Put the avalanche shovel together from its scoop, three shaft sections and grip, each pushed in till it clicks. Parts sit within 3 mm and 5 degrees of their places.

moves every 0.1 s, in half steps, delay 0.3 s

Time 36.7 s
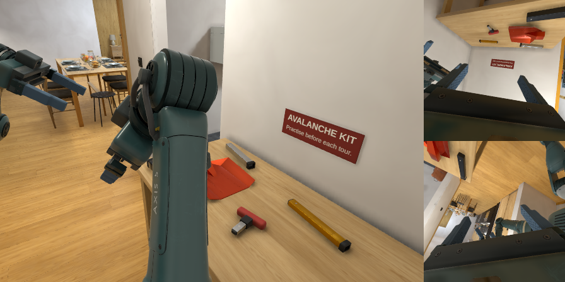C526 R469552347448565555466544417110e495578272 L430542385584553512486500599110e347570411

hold
R500496500 L500496500
R500484500e500484500 L500484500e500484500
R500468500e500468500 L500468500e503470501
R500454500e500456500 L500456500e500454500
R500450500e501452502 L500450500e492444498
R500456500e501458502 L500456500e492452498
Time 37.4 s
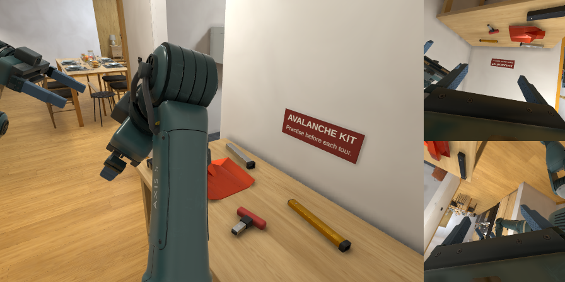C526 R469550347448565555466544417110e495576272 L430540385584553512486500599110e347569411

R500464500e500464500 L500462500e497462499
R500466500e500466500 L500464500e502466499
R500462500e500462500 L500462500e500464500
R500462500e500462500 L500464500e500464500
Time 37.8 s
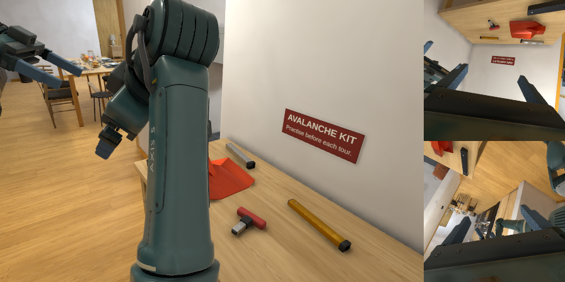C526 R469540346448565555467544417110e495567272 L429530385584553512486500599110e346558411

R500464500e500464500 L500466500e503466501
R500466500e500466500 L500466500e503466501
R500468500e500468500 L500466500e500468500
R500470500e499470498 L500470500e503472501
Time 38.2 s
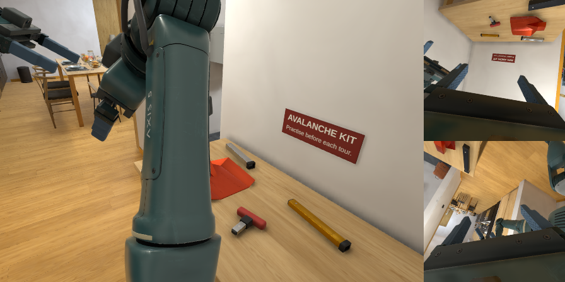C526 R469532347448565555466544417110e495559272 L429522385584553512486500599110e346551411

R500480500e498478497 L500480500e511486503
hold
hold
hold
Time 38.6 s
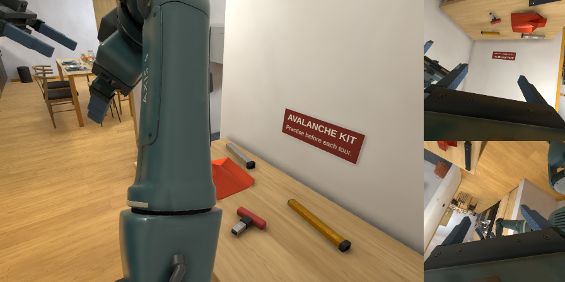C526 R469526347448565555466544417110e495552272 L429516385584553512486500599110e346544411

hold
hold
B501501501
B505504503
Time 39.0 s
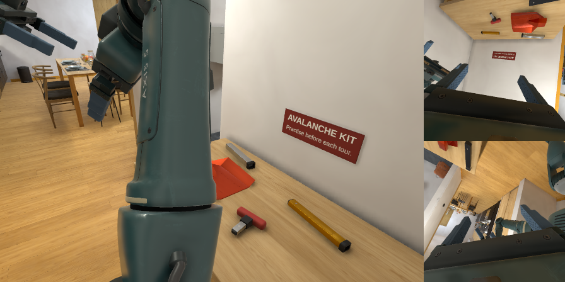C526 R469525347448565555466544417110e495551272 L430515385584553512486500599110e347544411

B512509507
B519514512
B525519517
B530523520
B535527524
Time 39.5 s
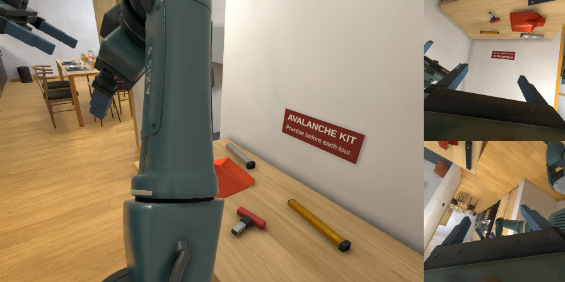C526 R469525349448565555467544417110e496551275 L429515388584553513485499599110e347544413

B540530526
B544534529
B546536531
R498500501 B549539533
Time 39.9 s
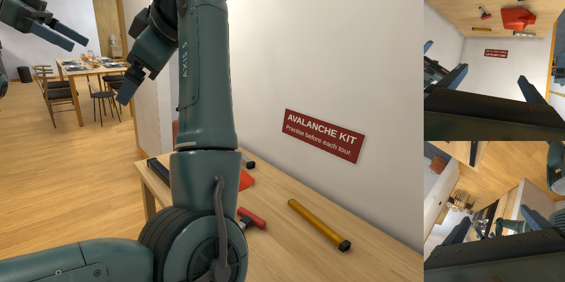C526 R472525368445565552472544415110e503551295 L430515404583553518479499598110e346544424

B551540534
B551540534
B551540534
B550539534
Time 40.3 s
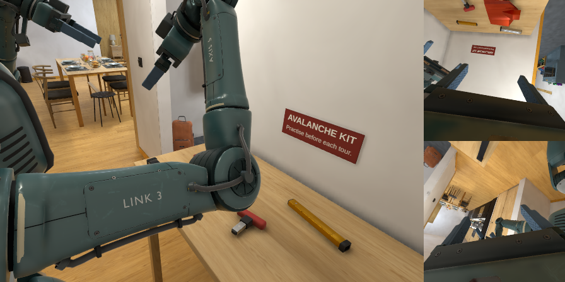C526 R473525398440565547480544413110e511551328 L429515430581553526470499595110e343544442

B548538533
B545536531
B542533528
B538529525
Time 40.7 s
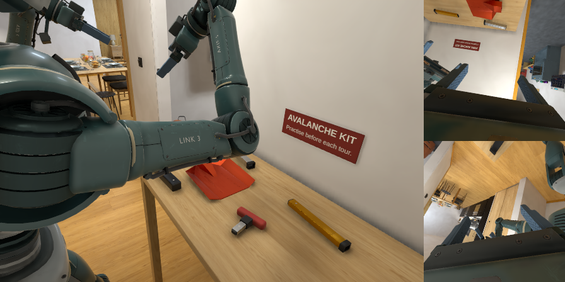C526 R473525427436565541488544411110e517551365 L425515455579553532462500593110e338544462

B533525521
B528521518
B521516515
B515511511
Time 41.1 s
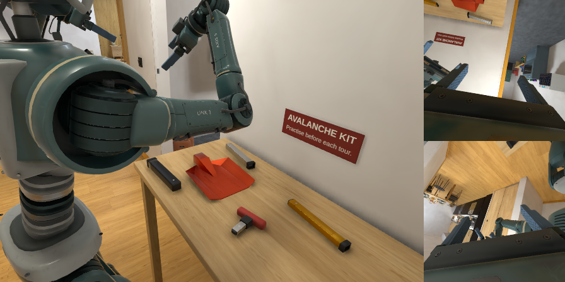C526 R468525459433565535496544410110e518551397 L418516482575553540453500588110e332544478

B509507506
hold
hold
hold
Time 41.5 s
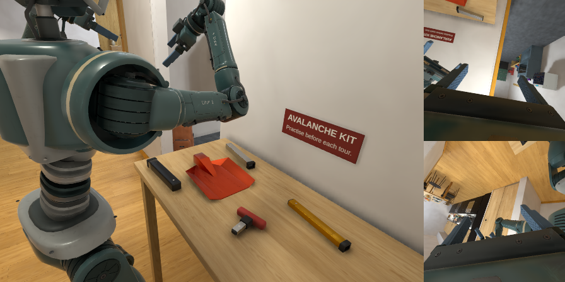C526 R465525473431565532501544410110e518551414 L415515494573553543449500586110e329544486

hold
hold
hold
L500500500
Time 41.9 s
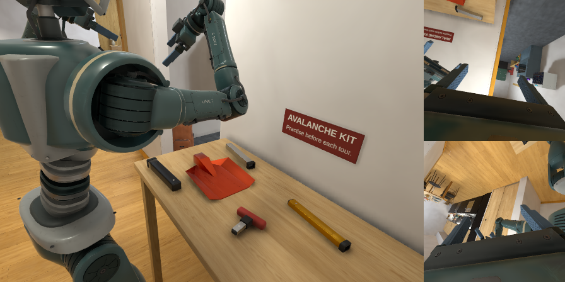C526 R465525474431565531501544410110e518551415 L414515495573553543449500586110e328544487

L502502503497502499500
L504506511495502499500
L507508519493504500500e510518508
L510512524490506499500e520524514
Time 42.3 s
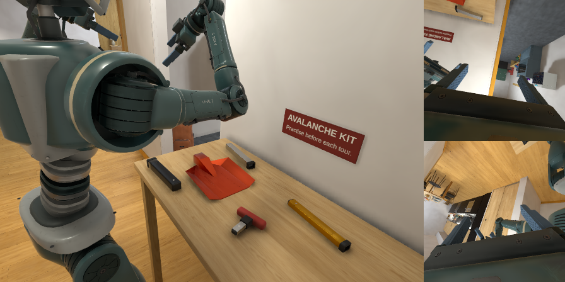C526 R465525474431565532501544410110e518551415 L414515495573553543449500586110e328544487

L515516528487506498500e526528517
L521524532486508499500e529534517
L526530536484512500500e536536518
L534538538482514501500e542542519
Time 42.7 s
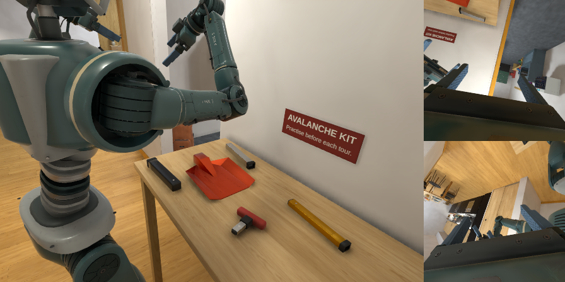C526 R465525474431565532501544410110e518551415 L416518499575555537452506588110e331547489

L546548538482516501500e552544520
L558556535481518504500e560544522
L571564529481522507500e570540523
L584570519482526509500e576538522
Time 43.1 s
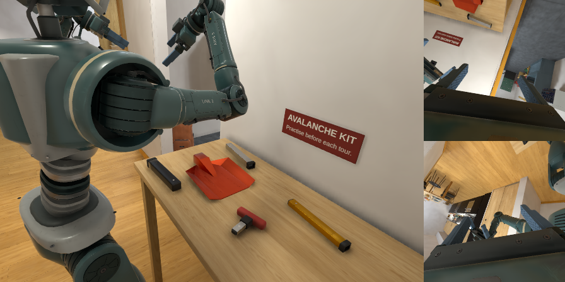C526 R465525474431565532501544410110e518551415 L422525506578559523460517590110e338555493

L595578506484530512500e584536519
L605584493488534514500e595532518
L615588477490538518500e600526514
L619592461494540520500e604518510
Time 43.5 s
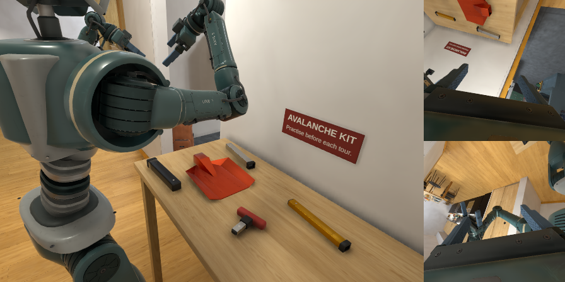C526 R465525474431565532501544410110e518551415 L438539512576565501475528593110e353563497

L618592443499542522500
L614590429505544523500
L607590419508546525500
L597590413512548528500
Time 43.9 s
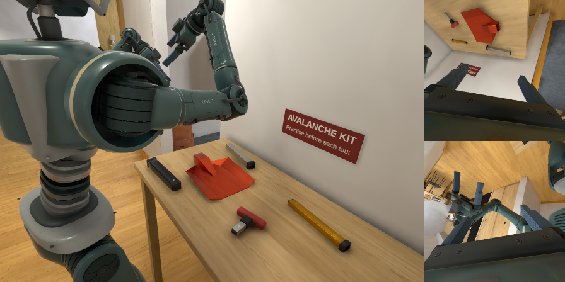C526 R465525474431565532501544410110e518551415 L462558506563574476498532595110e374569501

L585588409518548529500e606480483
L570582411524548528500e597474479
L558576418527546526500e593472472
L547570427529544525500e590472467
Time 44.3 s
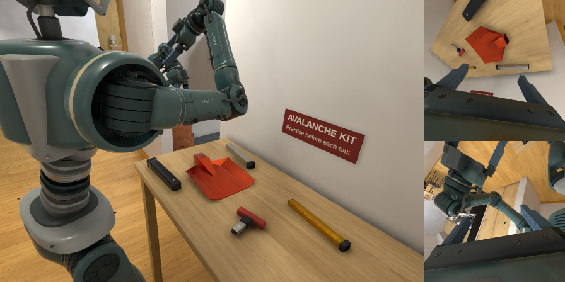C526 R465525474431565531501544410110e518551415 L484577488537586464525528593110e397569499

L537564441532542525500e583468464
L526556454533540524500e575468462
L520546464534536522500e567468460
L516538476535532519500e560472459
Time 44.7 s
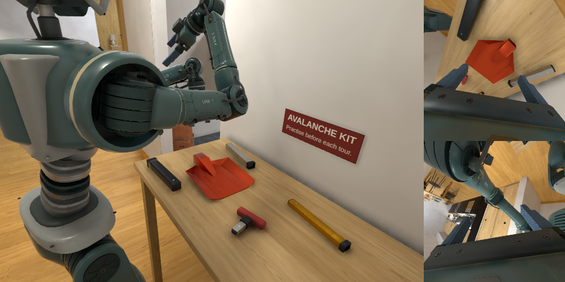C526 R465525474431565531501544410110e518551415 L496593472508596475551518584110e418563493

L513530487534528517500e550472463
L510522494531526516500e544472464
L511514498527522514500e536476467
L509508504525518511500e531480470
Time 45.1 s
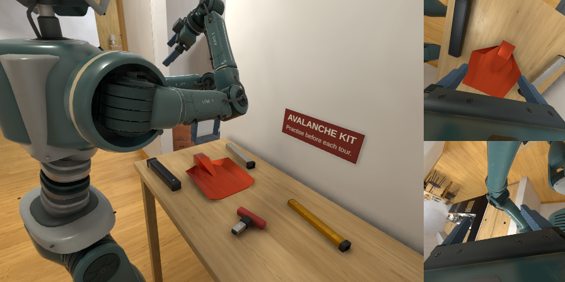C526 R465525474431565532501544410110e518551415 L500602465488599500569508572110e433556485

L508504505521514508500e523482477
L508502505518512506500
L505500504512508504500
L502500503507504503500
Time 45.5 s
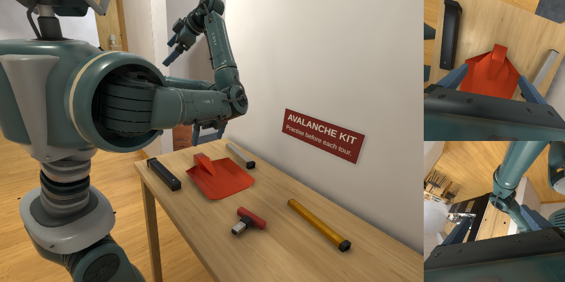C526 R465525474431565531501544410110e518551415 L502605465480596522579502561110e441551478

hold
hold
L500500500500500500500
hold
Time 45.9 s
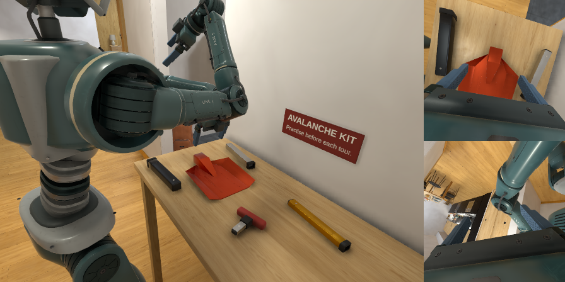C526 R465525474431565532501544410110e518551415 L503605466479593530582500557110e444549474

L498508501500500500460
L494526509
L486554520500502500500
L479582531
L477596535
L477592532
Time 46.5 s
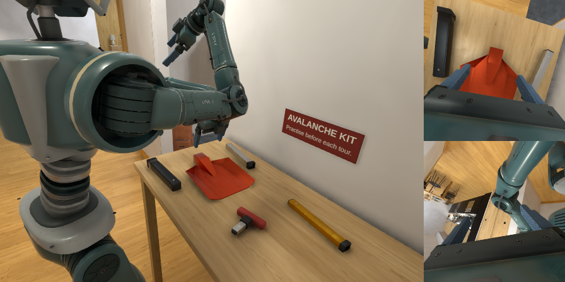C526 R465525474431565532501544410110e518551415 L502609467479593530582500557096e443550475

L482576525
L489554516
L493534511
L495518508
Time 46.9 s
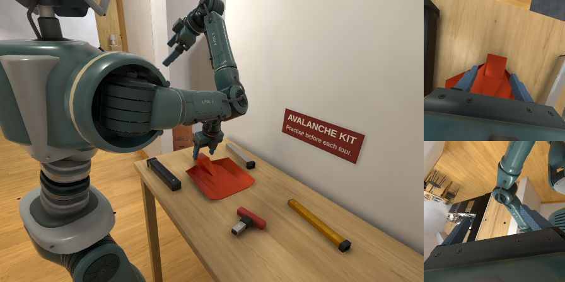C526 R465525474431565532501544410110e518551415 L497628474479593531583500556070e439559477

L498508504
hold
hold
hold
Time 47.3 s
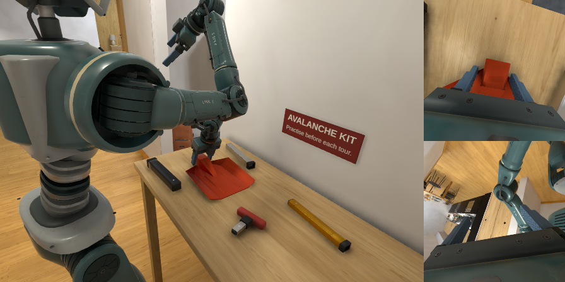C526 R465525474431565532501544410110e518551415 L496634476479593531583500556070e437563477

hold
R500500500500500500460 L500500500500500500460
R500500500500500500460 L500500500500500500460
R500500500500500500460 L500500500500500500460
R500500500500500500467 L500500500500500500460
L500500500500500500460
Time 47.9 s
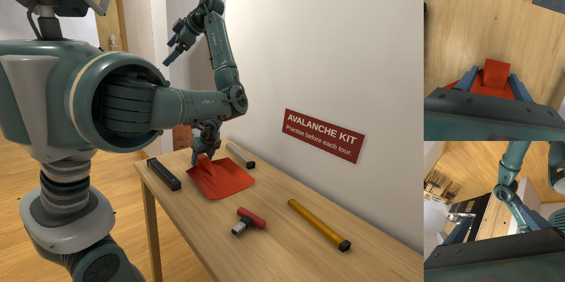C526 R465525474431565532501544410104e518551415 L496635476479593531583500556069e437563477

L500500500500500500490
L500500500500500500490
L500500500500500500490
L500498500
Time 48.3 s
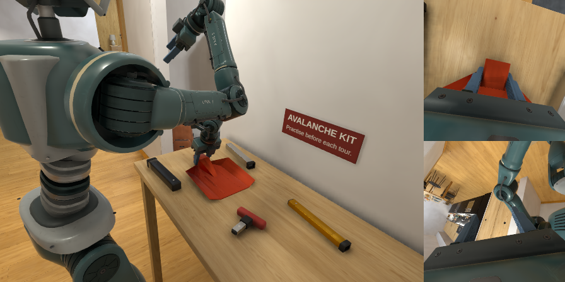C526 R465525474431565532501544410068e518551415 L496635476479593531583500556047e437563477

L500490500
R499504498501498497500e511494491 L500476500500496500500
R497518495504492491500e518488487 L498452501500480500500
R495536491507482481500e522488482 L494432501499462498500
R492550486511474472500e520490483 L489440504496448498500
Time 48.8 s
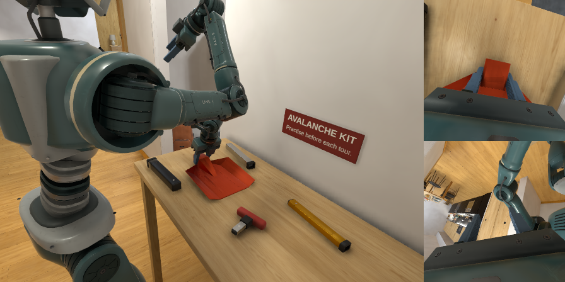C526 R465525474431565531501544410062e518551415 L496634476479593531583500556047e437562477

R490556483514472468500e518490484 L481466504497440499500
R488560479514468468500e518488484 L480486505500434500500
R488560479512466469500e509492492 L482492501499434498500
R487560478509466469500e509490492 L480494502499436498500
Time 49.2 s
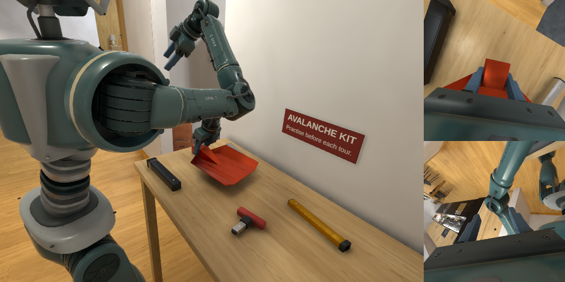C526 R464534472438574527520548415062e522548412 L494622477471593523562500578047e437558479

R487560478507464470500e507484496 L480496502499436498500
R488558479506464471500 L481498504499436498500e484502519
R489558478507464473500 L486498504499436498500e482500520
R488558479505462474500e498490504 L487498506501436497500e478504522
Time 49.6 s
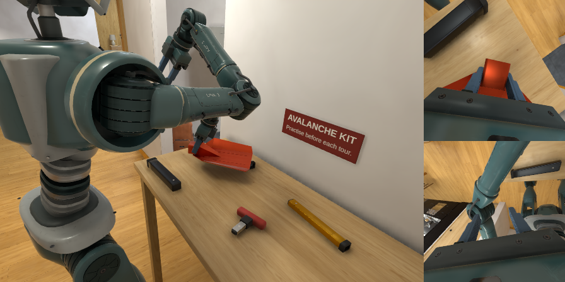C526 R461546467450585520551547428062e525547409 L490621478463593507518500598047e436559480

R490558483502460473500e501484502 L489498502500436496500
R492558484499460475500e494490509 L493498504500436496500
R492560484497460476500e489488513 L496500505499436498500
R494558487495460477500e489482513 L499500505500436500500
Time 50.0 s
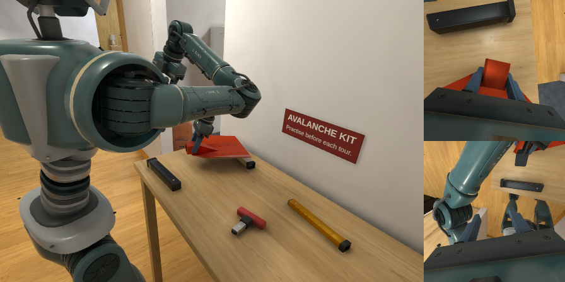C526 R459559463464593512577536447062e525545409 L486621478464593489471500596047e432560484

R494556490497460479500e484488517 L501498506502436499500
R494558490493460481500 L504498507501436497500
R497560490490458480500e479498520 L505500509501434497500
R498558492489458481500e479484520 L508500509502436499500
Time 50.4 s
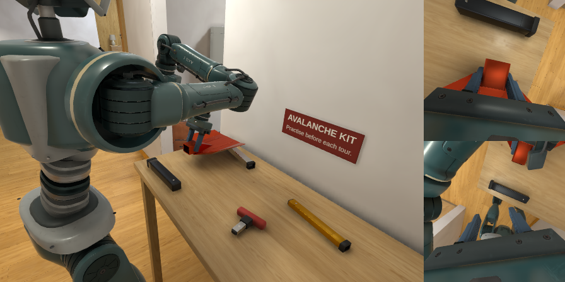C526 R458571460479598501594520473062e523542412 L486621479473593474430500572047e426563488

R497558495488458484500e474492523 L511500510502436499500
R499560494486458485500e467504527 L515500510502436499500
R500560496485458486500e466504525 L513502511502434499500
R501558497483458487500e463492527 L514502512502436499500
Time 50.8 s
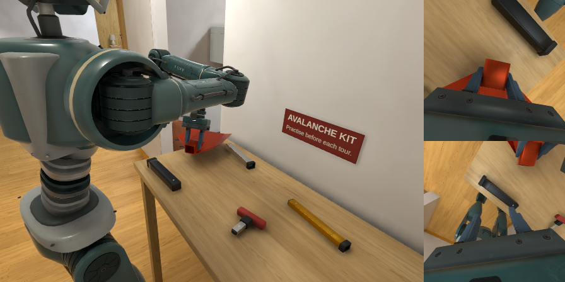C526 R457584459494599490600506502062e519541416 L487621481489593464405500531047e419565491

R500562496481458488500e460502527 L513504513502434499500
R500564493479460489500e455518527 L510512513501436502500
R499564491478460490500 L511514514500436500500
R502566487481466493500 L508530514503444501500
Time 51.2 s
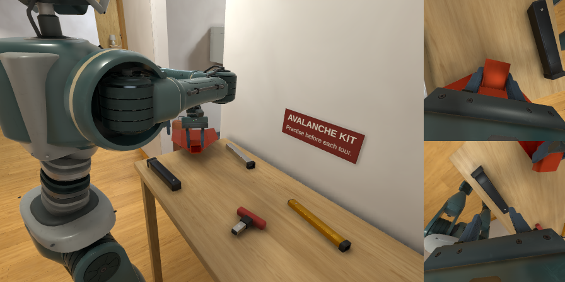C526 R457597458509597479595498532062e512541421 L490622483507593464401501484047e412569493

R504568484482470494500 L504546511503452501500
R505552485489482497500 L501546506501470502500
R504530491495492499500 L499534503501486502500
R503514493 L499520503
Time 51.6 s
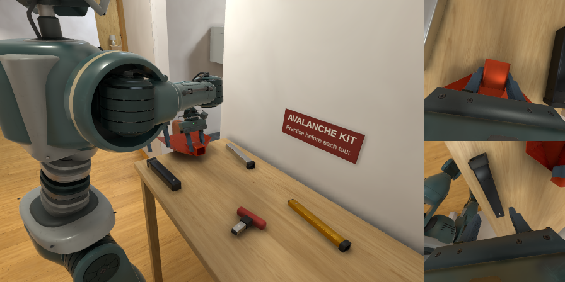C526 R457611456523592469582499557062e503545426 L492627486522593470418501443047e406573494

R501506497 L500510500
R502502499 L500504500
hold
hold
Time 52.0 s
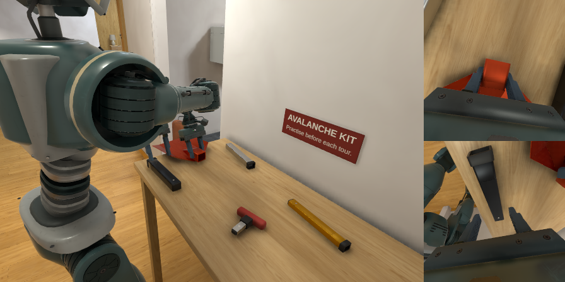C526 R458617454526591466579501562062e501549426 L492634487525593472424500434047e404577492

L498500501502498499500
hold
hold
R505518492503500501500
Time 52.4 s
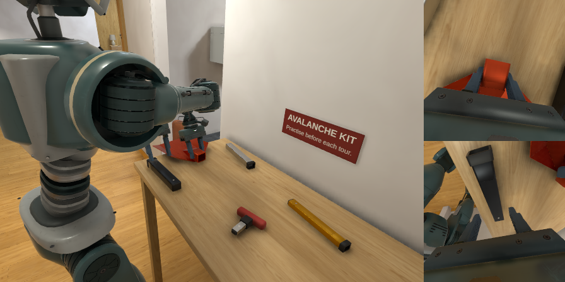C526 R458618454526591466579500562062e501550426 L492635487524593472424500435047e405577492

R511540487
R516562481
R519570477501500502500
R515558479
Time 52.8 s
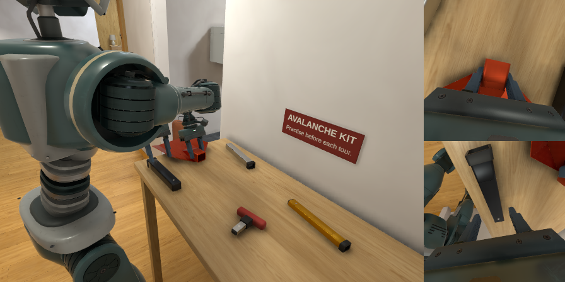C526 R459620453526591467579500562062e502550426 L492635487524593472425500434047e404577492

R510540485
R506524491
R505512497
hold
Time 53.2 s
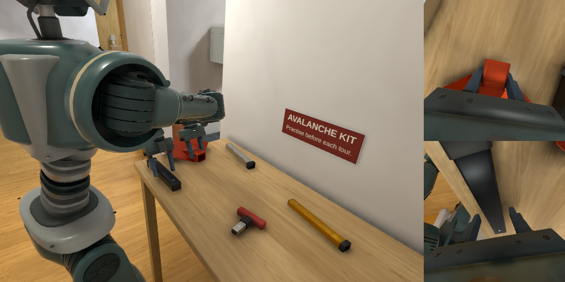C526 R462632449525591468579500562062e504556423 L492635487524593472425500434047e404577492

hold
hold
R499500498500500500460
R500500500500500500460
R500500500500500500460
